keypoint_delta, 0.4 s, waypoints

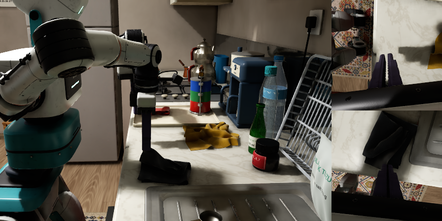R -54 350 809, -2 100 6, 5 6 -100, 2. L -101 323 1066, 4 100 -9, 96 -1 29, 6. Base. Camera 446, 0 29 96, 100 0 0

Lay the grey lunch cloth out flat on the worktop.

R520484602493500490492498499 L485508555517494470507497476 B500500500
